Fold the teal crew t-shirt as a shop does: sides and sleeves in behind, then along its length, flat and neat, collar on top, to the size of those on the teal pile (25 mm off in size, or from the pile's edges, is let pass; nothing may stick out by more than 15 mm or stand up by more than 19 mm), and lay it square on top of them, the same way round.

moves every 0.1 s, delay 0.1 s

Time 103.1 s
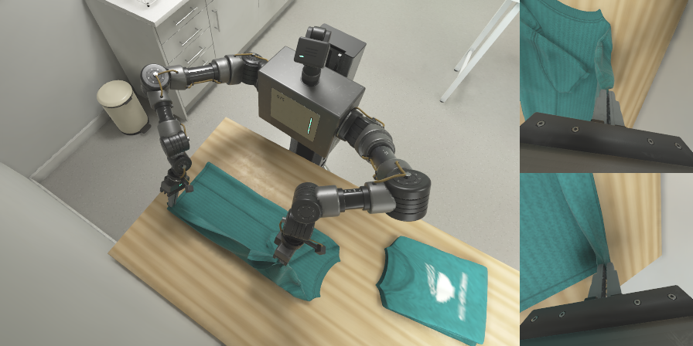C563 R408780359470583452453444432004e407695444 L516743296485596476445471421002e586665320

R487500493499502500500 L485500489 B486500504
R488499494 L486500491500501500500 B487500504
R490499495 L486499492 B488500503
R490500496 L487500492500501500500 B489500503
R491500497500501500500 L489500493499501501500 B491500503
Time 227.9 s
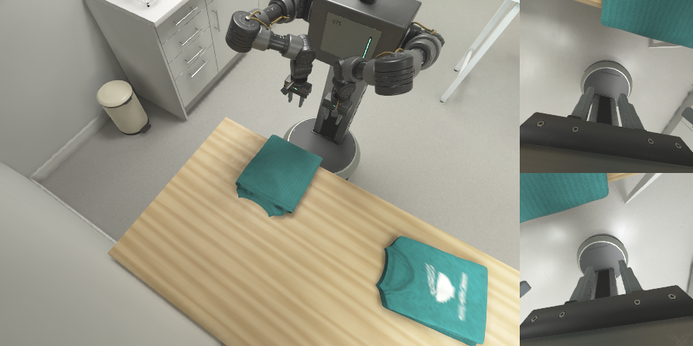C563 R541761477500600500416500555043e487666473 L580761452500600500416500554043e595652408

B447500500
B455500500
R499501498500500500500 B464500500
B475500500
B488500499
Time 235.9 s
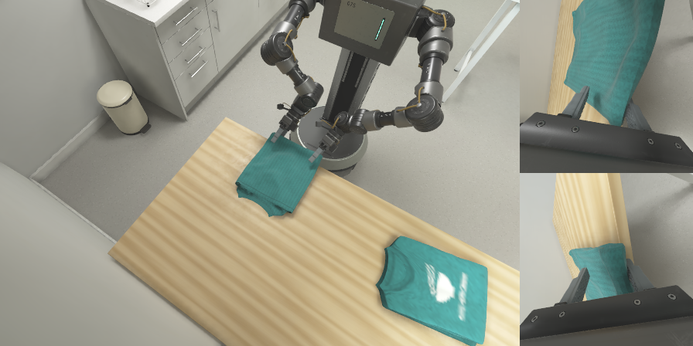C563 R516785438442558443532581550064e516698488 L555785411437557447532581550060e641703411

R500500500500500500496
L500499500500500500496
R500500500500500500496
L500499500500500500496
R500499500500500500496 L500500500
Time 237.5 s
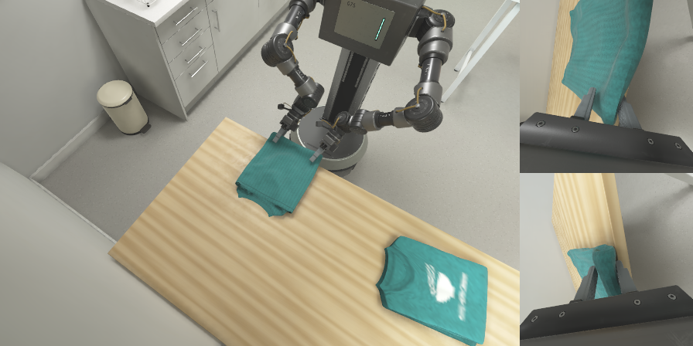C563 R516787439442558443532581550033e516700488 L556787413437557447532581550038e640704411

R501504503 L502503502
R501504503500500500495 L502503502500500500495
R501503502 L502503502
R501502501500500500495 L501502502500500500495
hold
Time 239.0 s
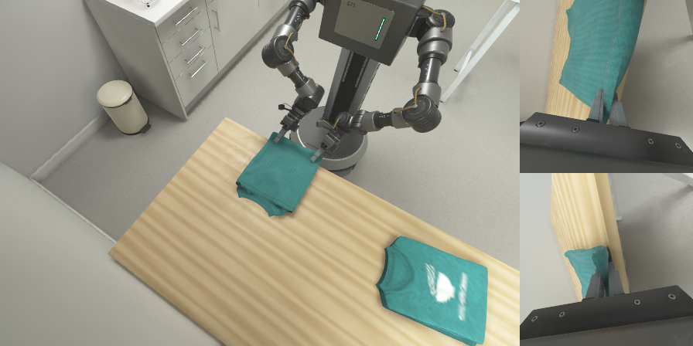C563 R517789440442558443532581550009e517702488 L557789414437557447532581550010e640705411

hold
hold
hold
hold
hold
hold
hold
hold
L500500500
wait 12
R500498499 L500499499
R500497499 L499497498
R499495498501500499500 L499495498501500499500
R499493499502500499500 L499493498502500499500
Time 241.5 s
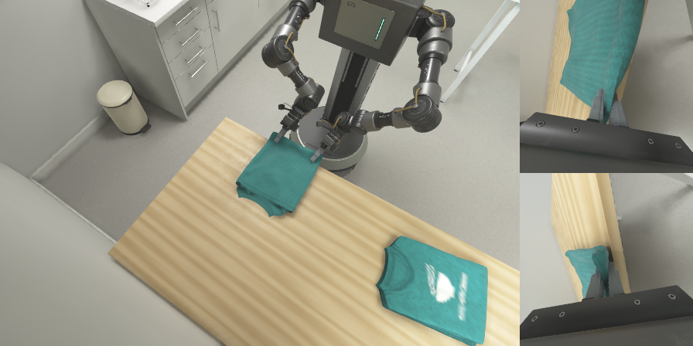C563 R517788440443558443532581550009e517701488 L557788414437557447532581550010e640704411

R498491498503500499500 L499492498503500499500
R499490498503500498500 L498490498503500498500
R498488497503500498500 L498488497503500498500
R498486497503500497500 L498486497503500497500
R497485496504500497500 L498485496504500497500
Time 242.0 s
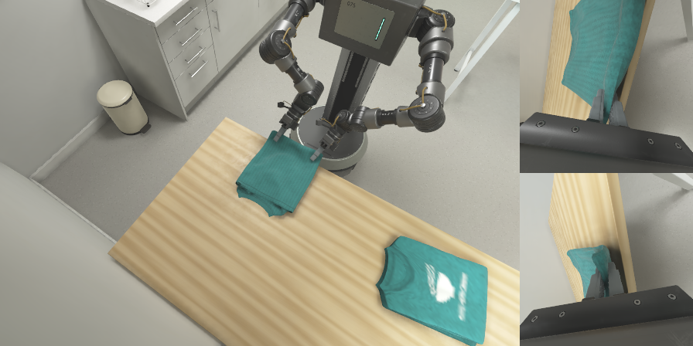C563 R516783438445563446535577554009e513695489 L556782412439562450534577554010e643702410

R497483495505500497500 L497483496505500497500
R496482494506500497500 L496482494506500497500
R496480493506500496500e492475503 L495480493506500496500
R495479493506500495500 L496479493506500495500
R495478493507500495500 L495478493507500495500
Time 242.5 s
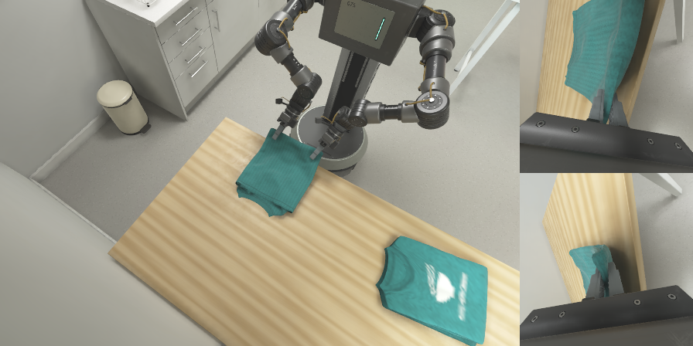C563 R514775436448570451539570560009e510687490 L554775410442569456538570560010e643696409

R495478494507500496500 L496478493507500495500
R496477494507500496500 L496477493507500495500
R497478494507500495500 L497477494507500495500
R497477494507500495500 L497478495507500495500
R497477495507500495500 L496477496507500496500
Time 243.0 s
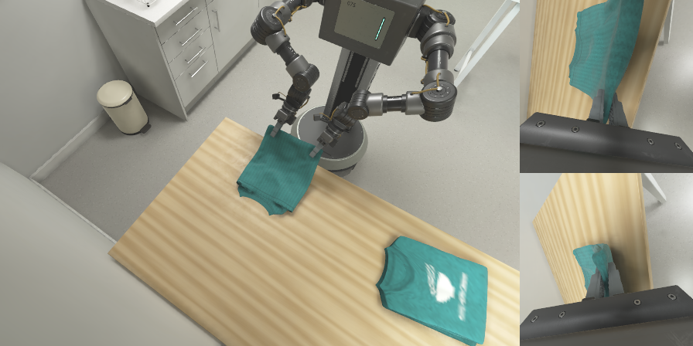C563 R512763432455580461544558568009e506675494 L552763406449579465544559568010e641683409

R496476496507500496500e503477502 L496476495508500496500
R497477496508500496500e507471502 L497477496508500495500
R498477496508500495500e508474501 L498477496507500495500
R498476496507500495500 L498476496507500495500
R498476497507500495500 L498476496507500495500
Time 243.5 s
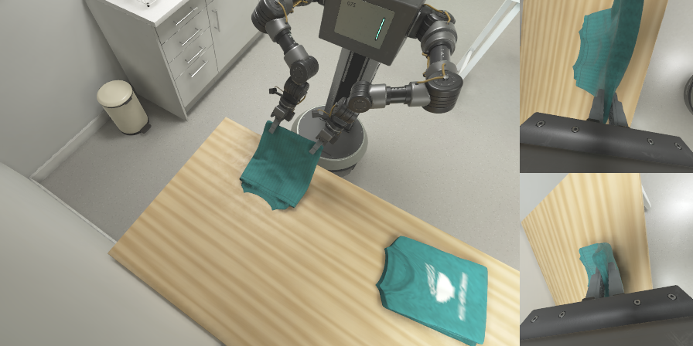C563 R511753430460587470548547574009e508666495 L551753405454585474548548574010e640676410

R497476497507500496500 L498476497507500495500
R498477498507500496500e509483500 L498477498507500496500
R500477499506500496500e512478500 L499477499507500496500
R501476500506500496500e512480500 L500476500506500496500
R500476501506501496500e511483500 L501476501506500496500
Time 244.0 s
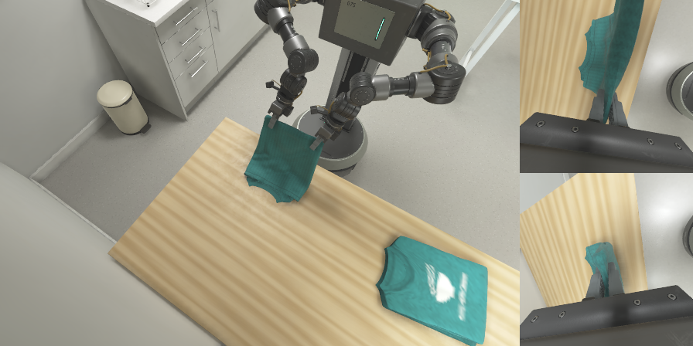C563 R510742429467592480551535579009e511657495 L550742403461591485551535579010e638668412

R500476501506500497500e513483500 L500476502505500496500
R500477501505500497500e514481501 L500476501505500496500
R501476501505500497500e514483501 L501476502505500496500
R501476502505500497500 L502476502506500497500
R502476503505500497500 L502476503505500497500
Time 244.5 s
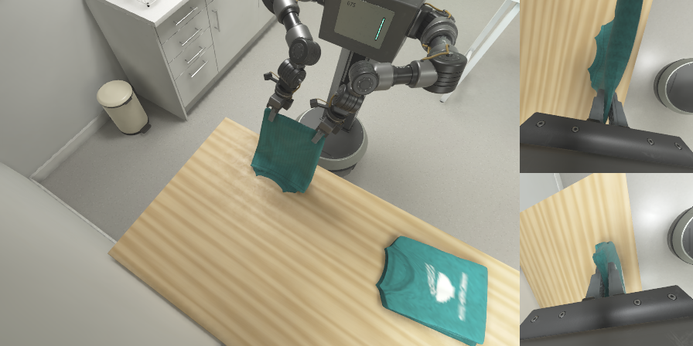C563 R511729430473596489552524582009e518648495 L551729404467594494553524582010e634659416

R502476503505500497500e515487500 L502477502505500497500
R502477503505500497500e518485500 L502477503504500496500
R502476503505500497500e519486499 L502477503505500497500e493481511
R502477504504500497500 L502477504504500497500e494478512
R503477505504501498500 L503477505504500497500e497479512
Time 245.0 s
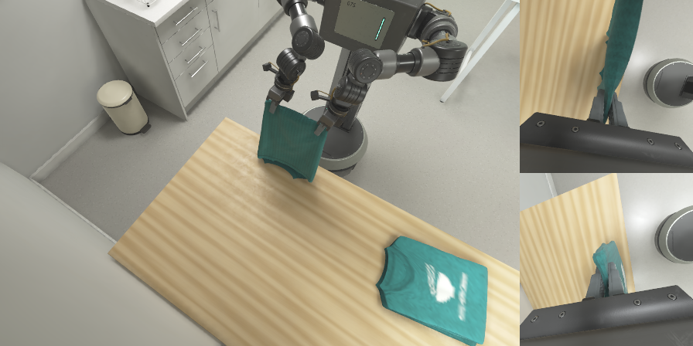C563 R511719431477597496553516583009e524642495 L551719405471596500553516583010e631653419

R504477506504500498500 L503477507504500497500e496481512
R505478507504500498500e518487502 L504478507504500498500e498480512
R504479508504500498500e516487503 L505479506503500498500
R505481508503500498500e513489502 L505481507503500498500
R504483507503500498500e511492502 L505483507503500498500
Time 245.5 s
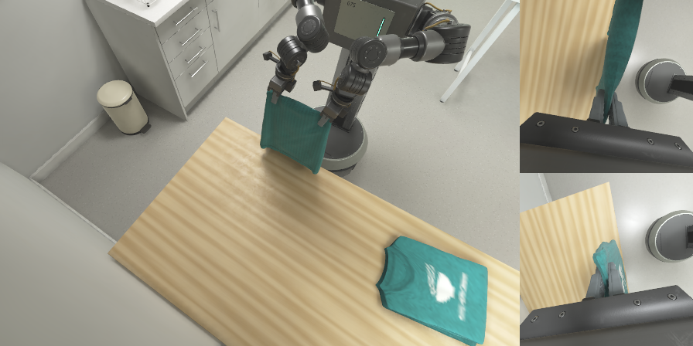C563 R513708434481598502554508584009e532636496 L553708408475597506554509584010e630642426

R504486507e509492503 L504485507503500498500e501486508
R504487507502500499500e509491504 L504487507e502486509
R504489507502500499500e507491504 L505489507502500499500e502488507
R504490506502500499500e507492504 L504490506e501493504
R503491505 L504491505501500499500
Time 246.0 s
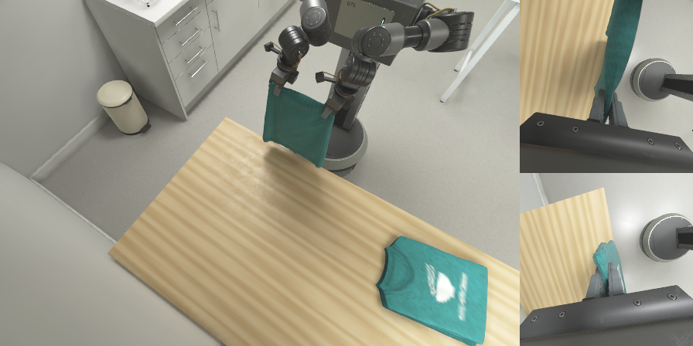C563 R515702437483598505554505584008e536633497 L555702411477597509554505584010e630637429

R502494504501500499500 L502493504501500499500
R502495503 L502495503
R501496503 L501497502
L501498502
R501499501 L501499501
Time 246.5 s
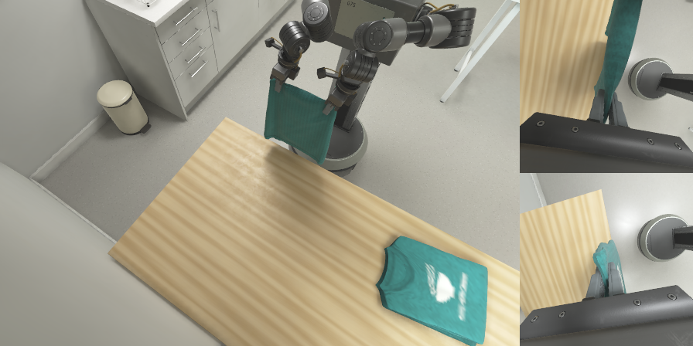C563 R516700438484598506554504584008e537630499 L556700413478597510554504584010e631635430

hold
hold
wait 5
R499500500 L500500501
R498501501501499500500 L499500502500499500500
R497500502501498500500 L499500505500498500500
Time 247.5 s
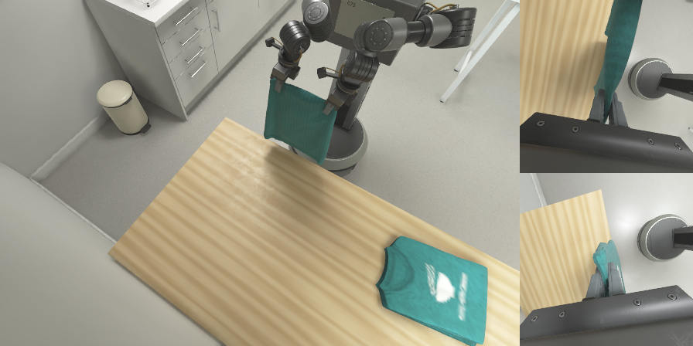C563 R516700438484598506554504584008e537630499 L556700413478597510554504584010e631635430

R497500503500497500500 L499500508500497500500
R496499505500496500500 L500499510501496500500
R496499507500495500500 L499499512501496500500e504496501
R495499507500495500500 L499499515500495499500e505494503
R494499508500494500500 L499499517500494499500e504494503
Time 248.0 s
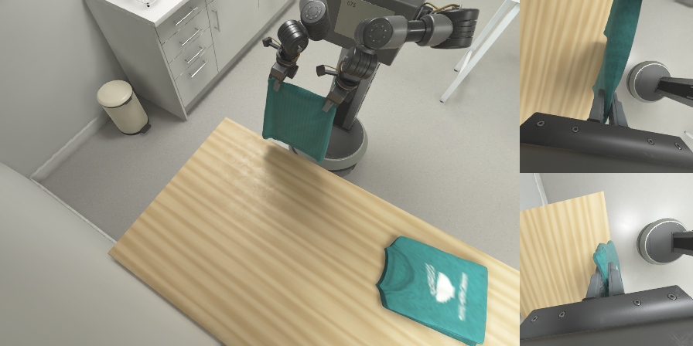C563 R514700440483598506549503587008e534628501 L556700417477597509549503587010e633634430

R493499509500493500500 L499499520500493500500
R493499510500492499500 L498499521501492500500
R493499510501492499500 L498500523501492500500
R492499510501492500500 L498499524501491500500
R492499510500491500500 L497500524500491500500
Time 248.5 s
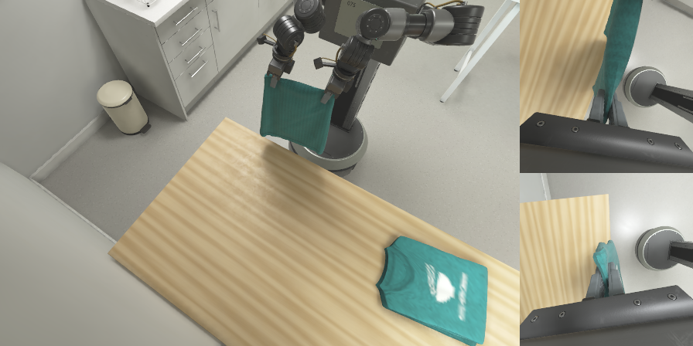C563 R511700445483599504538502593008e528625507 L555700427477597507538503593010e634633430

R493499511500491500500 L497499524500491500500
R493499511500491500500 L497499525501491500500
R493500511500491500500 L497499525501491500500
R493500510500491500500 L497500524501491500500
R493499510501491500500 L496500524500492500500
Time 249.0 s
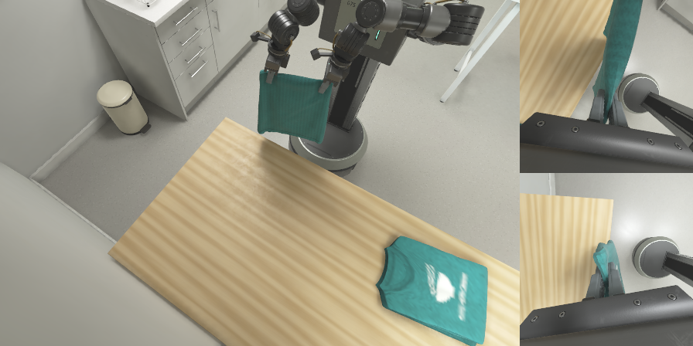C563 R508700449483598502525503597008e523622512 L554699437476597504525502597010e633632430

R493499510501491500500 L496499525500492500500e493492510
R494499511500491500500 L496499525500491499500e494488514
R494499511500491500500e487498512 L496499525501491499500e493489514
R494499510500492500500e486499511 L496499525501491500500
R495499509501491500500e488499510 L495499524501491500500
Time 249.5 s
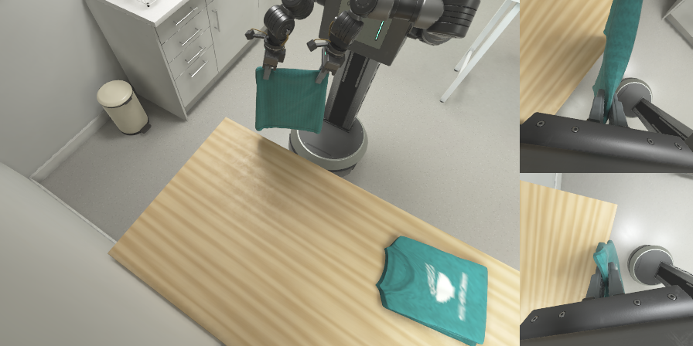C563 R504699455482598500509502600008e517620519 L552699450476597501509502600009e629628436

R495500509501491500500e490497511 L495500523500491500500
R495499510501491500500e492497512 L495500524500491500500
R495499511500491500500e492496513 L495499526500491500500
R495499511500491500500e491498513 L494498526501491500500
R496499510500491500497e489499512 L494499525501491500500
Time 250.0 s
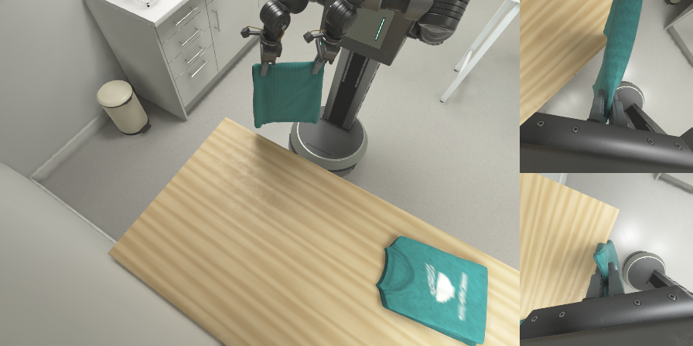C563 R502699459483598498494501600008e512619524 L549699462476597497494501600009e623627442

R496499509500491500500e488501511 L494499524500491500500
R496499509501491500500e489501511 L494500524500491500497e488492518
R496499510501491500500 L494500525500491500500e489489522
R497499511500491500500 L494499525501491500500e489490521
R497499511500491500500 L494499525500491500500
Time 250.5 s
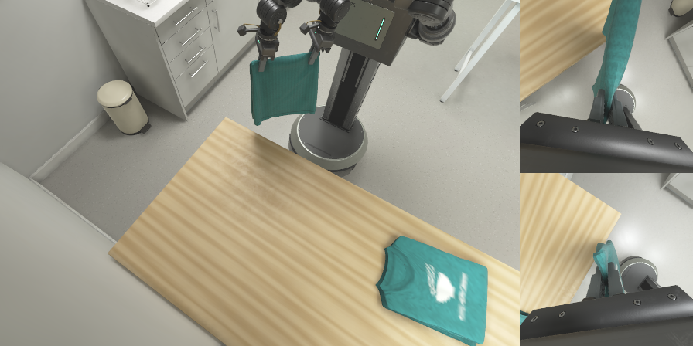C563 R499699464483599496479500598008e507619530 L546699474477597494479501598009e617623450

R497499510500491500500 L493499524500491500500
R497500509501492500500 L493499523500492500500
R497500509501492500500 L493499521501492501500
R498499509500492500500 L494500520501492501500
R499499508500493500500 L494500518500493500500
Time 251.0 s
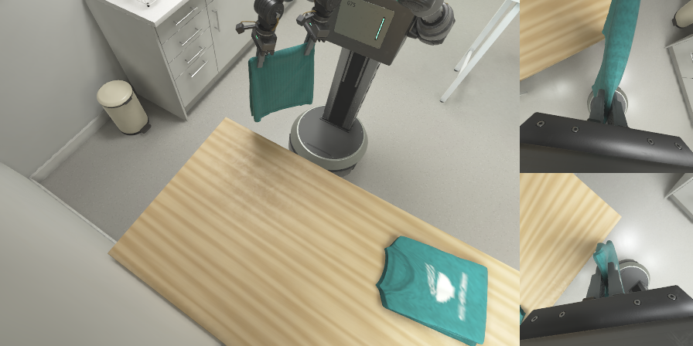C563 R498699468484599494466500594008e504618535 L543699485477597492466500594009e610623459

R499499507500494500500 L495499516500494500500
R499500506500495500500 L496499514500495500500
R499499505500496500500 L497499511500496500500
R500499503500496500500e495503504 L497500508500496500500e498496513
R500499503e494505502 L498500506e501494512
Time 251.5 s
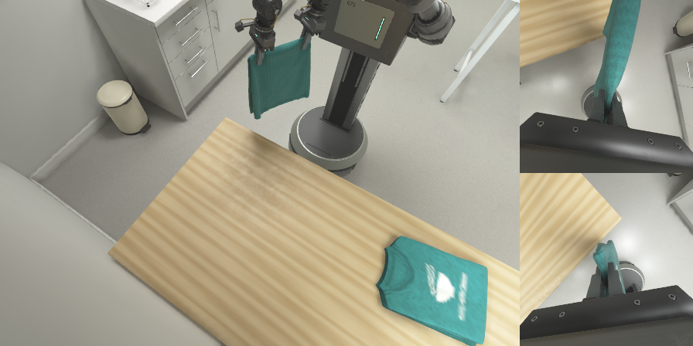C563 R497699471485599492458500591008e503617538 L541699491478597490458500591009e607623464

R500500502500498500500e494505501 L499500505500498500500e502494510
R500500502e496503500 Le501496505
L500499501
hold
hold
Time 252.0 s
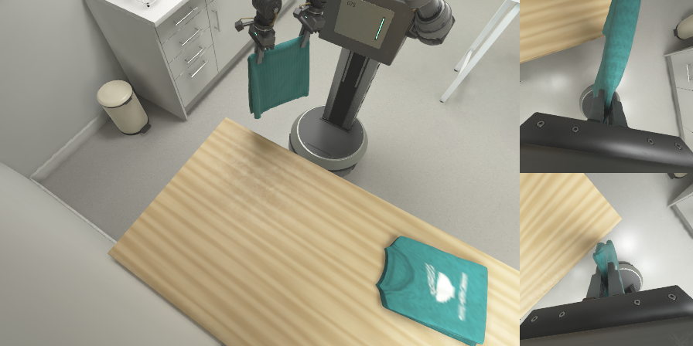C563 R497699472485599492455500590008e500619539 L540699493479597489456500590009e607620468

hold
hold
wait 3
B500500502
B502500509
B506500521
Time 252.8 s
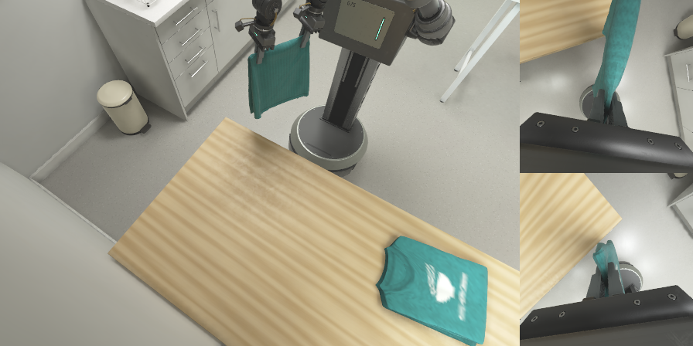C563 R497699472485599492455500589008e500619539 L540699493479597489455500589009e607620468

B509500532
R501500497 L501500497 B511500542
L502500497 B513501551
R502499499 L502499499 B516501561
R502499499 B518501567
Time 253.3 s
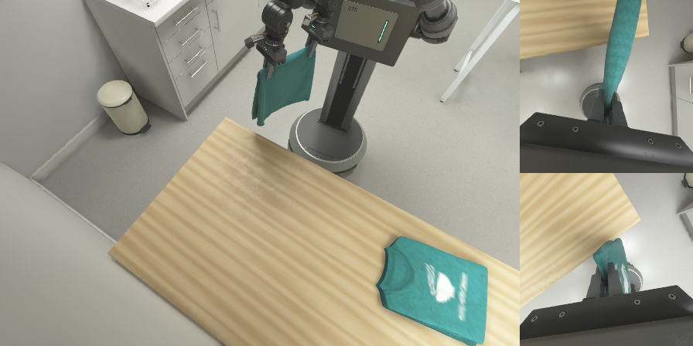C563 R507699450486599490443500582008e500619520 L546699477480597486443500582009e615620463

B520501572
L501500499500499500500 B521501578
R501500499 L501500499 B522502582
B522502583
R503499500500499501500 B522502582
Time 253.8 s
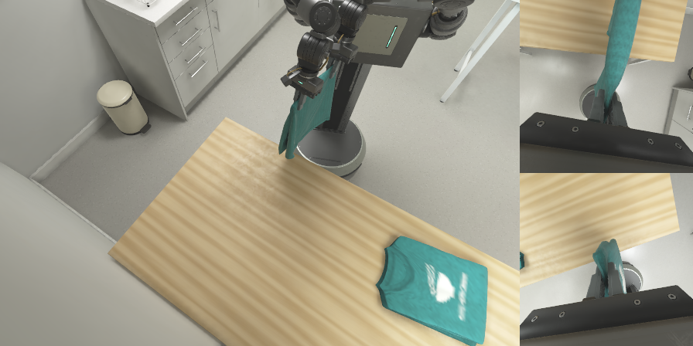C563 R539699409490599486421500561008e512619470 L568699446486597481420500560009e639620454

B522502581
B521502578
B520502573
R499499501 B518501568
B516501560
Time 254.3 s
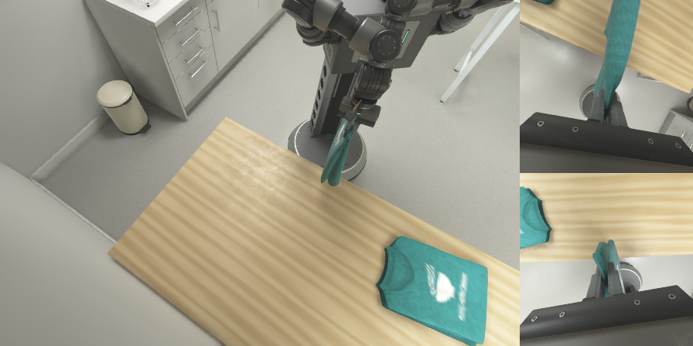C563 R574699383493598484408500538008e530619439 L592699427491597478408500538009e657620452

B514501553
R499499502 B512501544
B509501534
B506501522
R498499501 L498499502500500500500 B503501512
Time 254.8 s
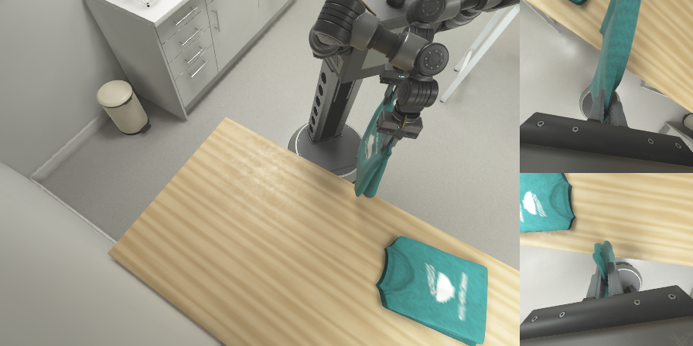C563 R600699372496598483402499522008e550619417 L610699418495597477402500522009e672620454

R497499502500500499500 L497499502 B504500503
B510500498
B520500495
B530500491
B540500487
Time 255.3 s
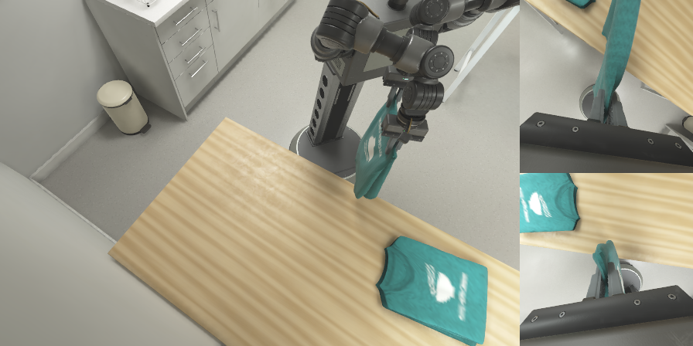C563 R600698367497598483402501522008e551619412 L611698414495597476402500522009e674620450

B549500485
B555499484
B561499482
B566499482
B569499482
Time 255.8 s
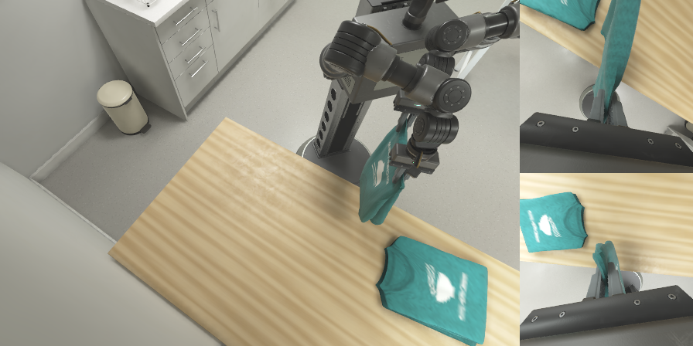C563 R601699341496598483404500527008e553619391 L614698387494597477404500527009e678620423

B572499481
B572499481
B570499481
B565499482
B562499484
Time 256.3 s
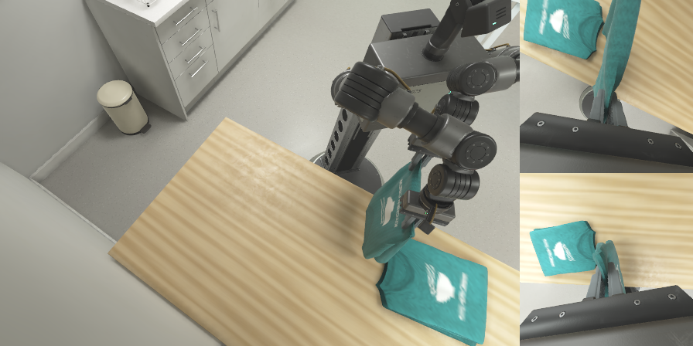C563 R599699303495599484406500534008e555619354 L615699348492597478406500534009e682620376

L500499502 B555499486
B547499488
B539499490
B530499493
B520499496
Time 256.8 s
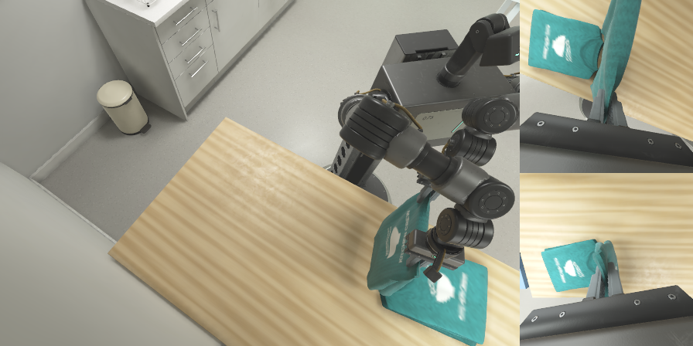C563 R597699283494599484407500538008e555619337 L615699327491597478407500538009e682620354

B509499499
hold
hold
hold
hold
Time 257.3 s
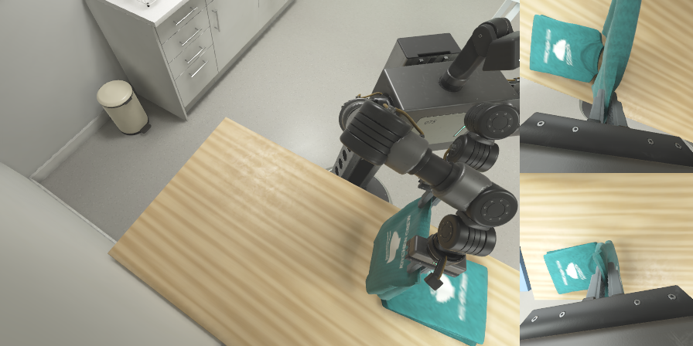C563 R596698281494598484408500538008e555619333 L615698324491597478408500538009e682620349

hold
B500500500
hold
hold
hold
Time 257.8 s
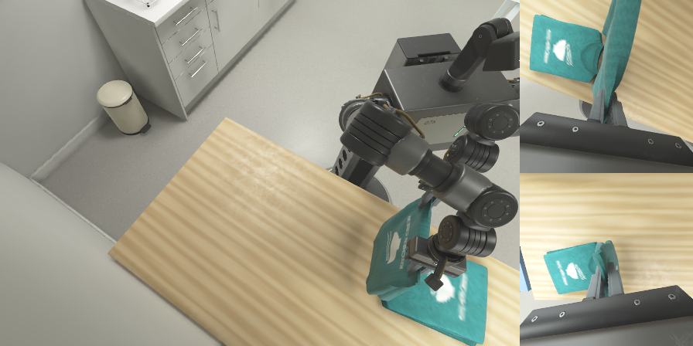C563 R596699280494599484408500538008e555619333 L615698324491597478408500538009e682620349

hold
hold
hold
hold
hold
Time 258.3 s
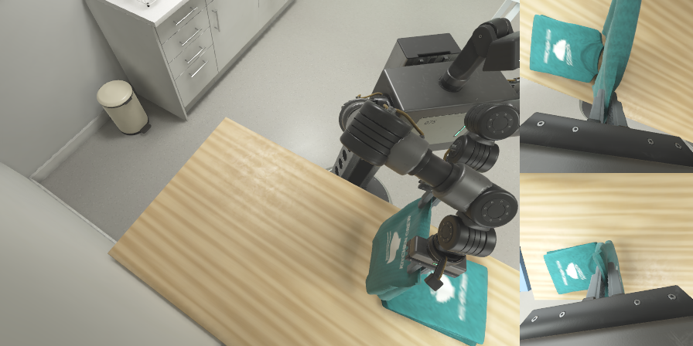C563 R596699280494599484408500538008e555619333 L615699324491597478408500538009e682620349

hold
hold
hold
hold
hold
hold
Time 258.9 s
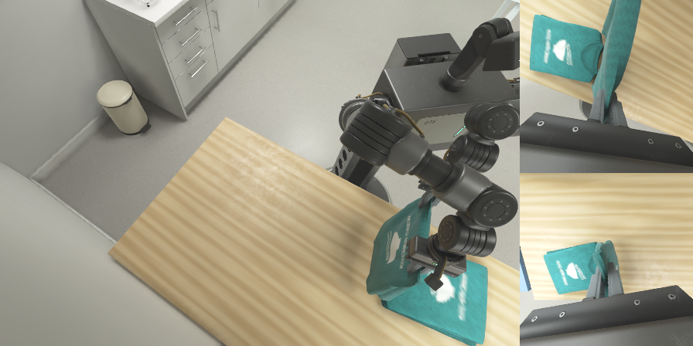C563 R596699280494599484408500538008e555619333 L615698324491597478408500538009e682620349

hold
R500501500 L500501500
R500502500 L500503500
R499504500500501500500 L500505500500501500500
R499506500 L499506501
R500508501 L499508501
R500509501 L499510501
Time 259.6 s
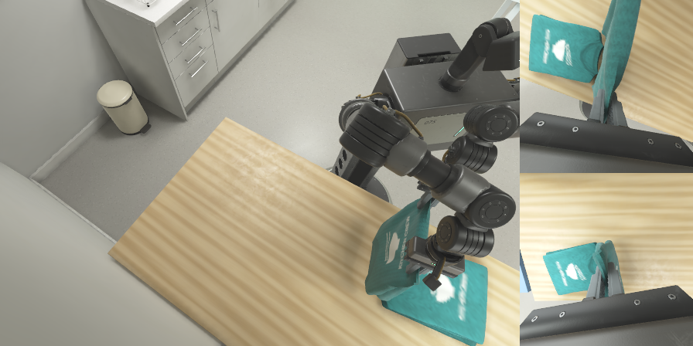C563 R596700280494599484408500539008e554620332 L615700324491597478408500539009e682621348

R500511501 L500511500
R500513500 L500512500
R501515500 L501515500
R502516499500500501500 L502517500500500501500
R504517499 L504517499
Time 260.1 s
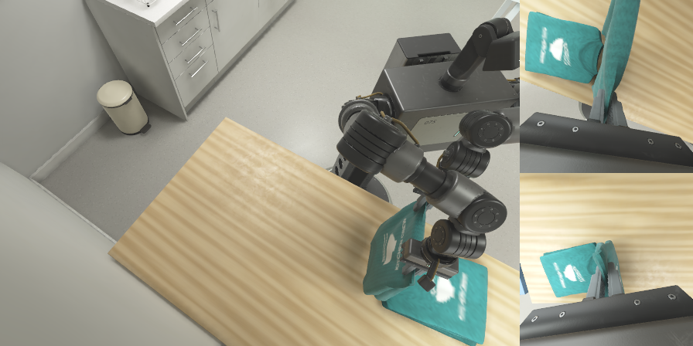C563 R596707280494599484408500539008e553623329 L614707324491597478408500539009e682625344

R507517498501500502500 L507517498501500502500
R509516497 L510516497
R511515496 L511515496
R513513495500500501500 L513513495500500501500
R514512495 L513512495
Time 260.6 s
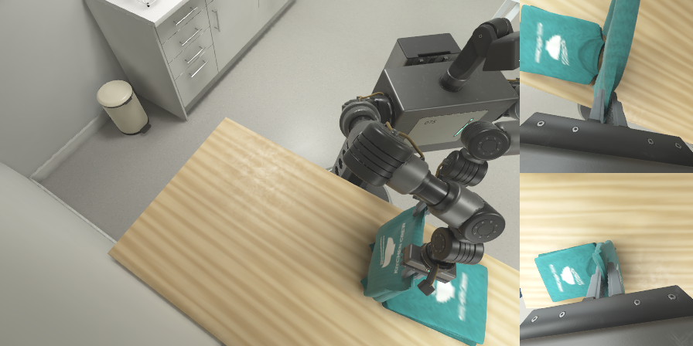C563 R599714279491599485408498539008e557627325 L618714323489597479408498539009e685629340

R515511494501499502500 L515512495501499502500
R515511494 L516511494
R516511494501500502500 L516511494501500502500
R516511494500500502500 L515510494501500502500
R515510494500500502500e524505494 L515510495501500502500
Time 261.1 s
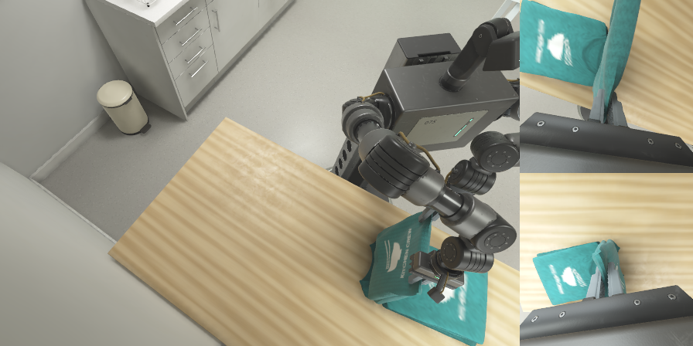C563 R607721276489598487408495539008e568631319 L625720319486597480408495539009e694634335

R515510494501500502500 L515510494501500502500
R515509494501500502500 L516510494501500503500
R516509494501500503500 L516510494501500503500
R516510494 L516509493501500503500
R516510494501500502500 L515509494501500502500
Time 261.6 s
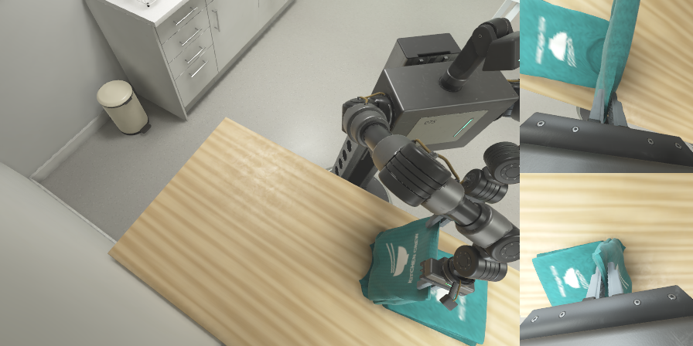C563 R614725273485598488408491539008e580634316 L633725316482597481408490539009e704638331

R515509494501500502500 L515509494501500502500
R515509494501500503500 L515509494501500502500e519506497
R516509494 L516510494501500502500
R516510494500500503500 L516509494501500503500
R515509494501500503500 L516509494501500503500
